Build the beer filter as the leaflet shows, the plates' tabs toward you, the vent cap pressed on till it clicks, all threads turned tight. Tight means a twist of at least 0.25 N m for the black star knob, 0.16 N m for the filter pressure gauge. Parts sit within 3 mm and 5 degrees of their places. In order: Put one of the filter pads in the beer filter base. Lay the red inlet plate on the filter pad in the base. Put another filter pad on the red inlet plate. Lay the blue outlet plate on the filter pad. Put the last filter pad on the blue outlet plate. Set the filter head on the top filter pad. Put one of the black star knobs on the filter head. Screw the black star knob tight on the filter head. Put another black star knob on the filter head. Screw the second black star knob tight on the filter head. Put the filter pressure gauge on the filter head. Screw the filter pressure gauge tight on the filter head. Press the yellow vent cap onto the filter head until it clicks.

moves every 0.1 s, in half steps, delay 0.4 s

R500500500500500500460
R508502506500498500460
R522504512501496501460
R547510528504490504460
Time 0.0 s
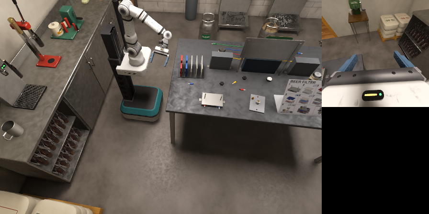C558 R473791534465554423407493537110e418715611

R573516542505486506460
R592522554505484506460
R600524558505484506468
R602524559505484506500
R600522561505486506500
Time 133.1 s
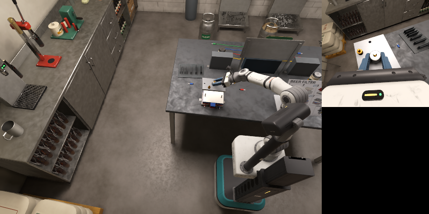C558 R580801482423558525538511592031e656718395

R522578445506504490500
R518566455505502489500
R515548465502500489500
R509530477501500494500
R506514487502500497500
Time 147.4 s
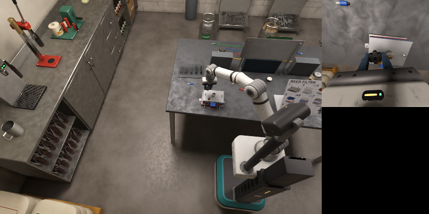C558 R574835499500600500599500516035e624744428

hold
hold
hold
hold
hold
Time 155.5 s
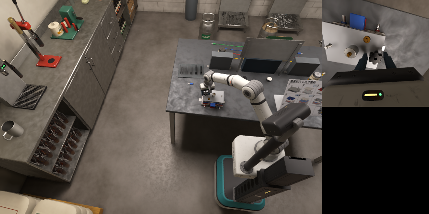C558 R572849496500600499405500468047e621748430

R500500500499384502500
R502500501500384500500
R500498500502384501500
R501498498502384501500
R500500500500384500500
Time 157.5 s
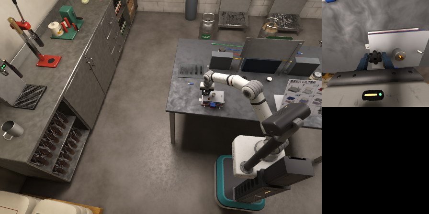C558 R572849496500600499599500484036e621748430

R501500498500544500500
R501500498500582500500
R501500498500606500500
R501500498500610500500
R501500498500612500500
R501500498500612500500
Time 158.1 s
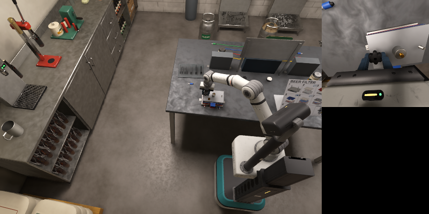C558 R572849496500600499590500457035e621748430

R501500498500612500500
R501500498500612500500
R501500498498612499500
R501500498498612499500
R501500498499612497500
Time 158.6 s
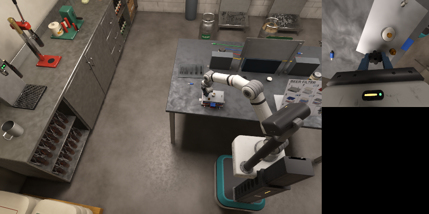C558 R572849496499600500517500401035e621748430

R501500498498612499500
R501500498498612499500
R501500498498610499500
R501500498498610499500
R501500498498610499500
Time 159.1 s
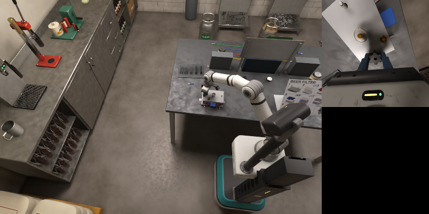C558 R572849496499600500428499430035e621748430

R501500498498612499500
R501500498498612499500
R501500498498612499500
R501500498498610499500
R501500498498610499500
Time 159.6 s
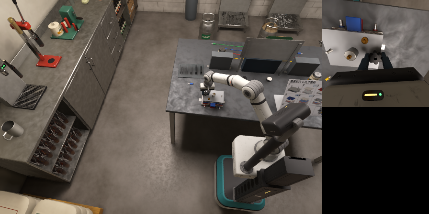C558 R572849496499600500402499519035e621748430

R501500498498612499500
R501500498498612499500
R501500498497612501500
R501500498497610501500
R501500498498608499500
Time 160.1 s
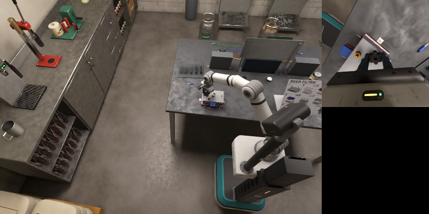C558 R572849496500600500459500591035e621748430

R501500498498594499500
R501500498497574501512
R501500498497546501500
R501500498497522501500
R500500500500506500500
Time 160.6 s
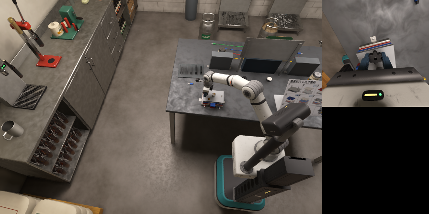C558 R572849496500600500548500588035e621748430

hold
hold
R500498500
hold
hold
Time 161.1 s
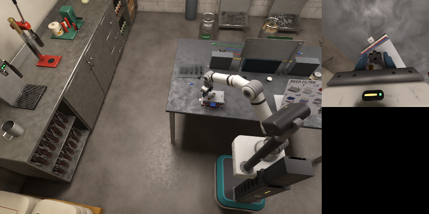C558 R572849496500600500566500575047e621748430

hold
R500500500500454500500
R500500500500410500500
R500500500500386500500
R498500499499384502500
R498500499499384502500
R500498500500384500500
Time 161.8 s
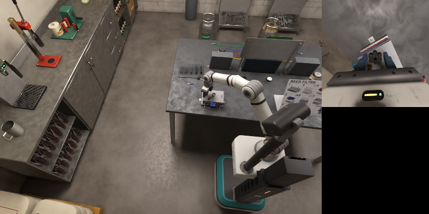C558 R572849496500600500541500591047e621748430

R503498499500384500500
R501498498500382500500
R500500500499384502500
R500500500499384502500
R500500500500384500500
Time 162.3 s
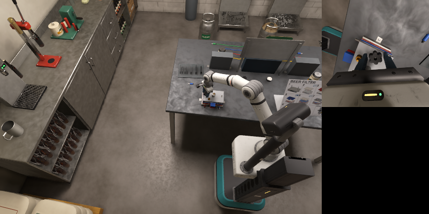C558 R572849496500600500445500584047e621748430

R501500498502384501500
R500500500502384501500
R500500500500384500500
R500500500500382500500
R500500500500382500500
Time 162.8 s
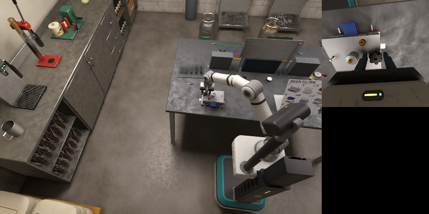C558 R572849496500600500400500498047e621748430

R500498500500384500500
R500498500500384500500
R500500500500384500500
R501500498499384502500
R500500500499384502500
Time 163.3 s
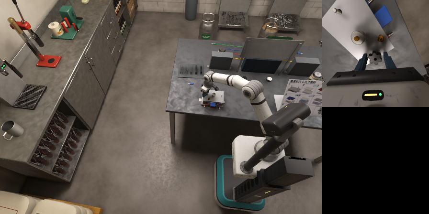C558 R572849496500600500449500414047e621748430

R500500500500384500500
R500500500502384501500
R500498500502384501500
R500498500500384500500
R500500500500390500500
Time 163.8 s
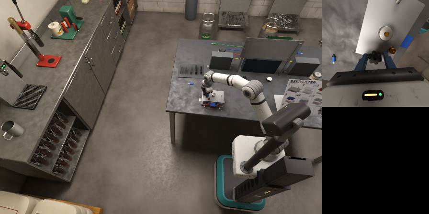C558 R572849496500600499546499411047e621748431

R500500500500428500500
R500500500500470500500
hold
R500500500500500500493
hold
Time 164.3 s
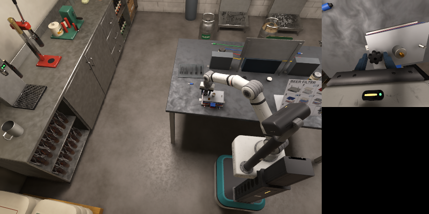C558 R572849496500600499598500481047e621748430

hold
hold
R500500500500500500493
hold
R501500498500500500493
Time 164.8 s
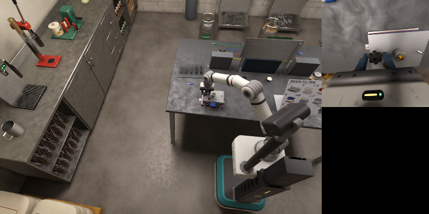C558 R572849496500600500599500483040e621748431

hold
R501500498500508500493
R501500498500544500504
R501500498500582500500
R501500498500606500500
R501500498500610500500
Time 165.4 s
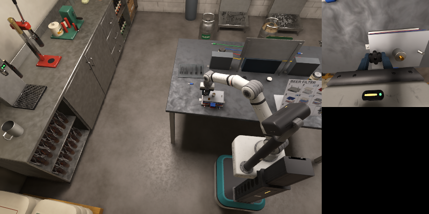C558 R572849497500600500598500482035e621748430

R501500498500612500500
R501500498500612500500
R501500498500612500500
R501500498498610499500
R501500498498610499500
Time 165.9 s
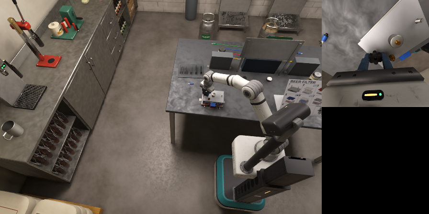C558 R572849496500600500553500415035e621748430

R501500498498612499500
R501500498498612499500
R501500498498612499500
R501500498498610499500
R501500498498610499500
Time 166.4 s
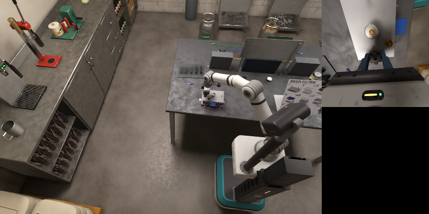C558 R572849496499600500460500408035e621748430

R501500498498612499500
R501500498498612499500
R501500498499610497500
R501500498499610497500
R501500498499612497500
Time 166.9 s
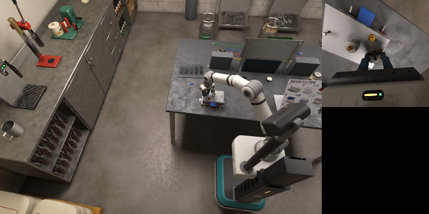C558 R572849496499600499402499481036e621748430

R501500498498612499500
R501500498498610499500
R501500498498610499500
R501500498498612499500
R501500498498612499500
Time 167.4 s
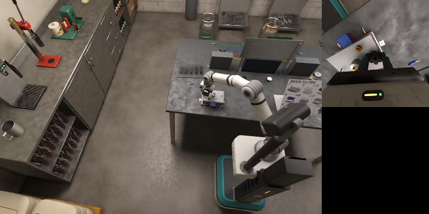C558 R572849496499600500428500570036e621748430

R501500498498610499500
R501500498498608499500
R501500498498594499500
R501500498498574499511
R501500498498546499500
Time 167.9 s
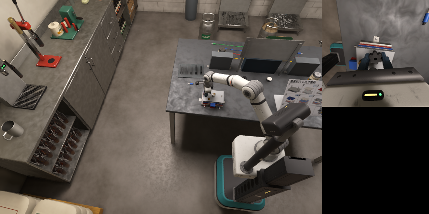C558 R572849496499600500516500599036e621748430

R501500498498522499500
hold
hold
hold
hold
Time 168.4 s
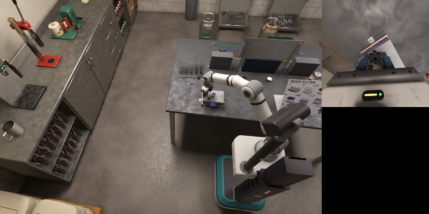C558 R572849496500600500565500576047e621748431

R500498500499454502500
R500498500501410503500
R500500500502386501500
R500500500500384500500
R500500500500384500500
R500500500499384502500
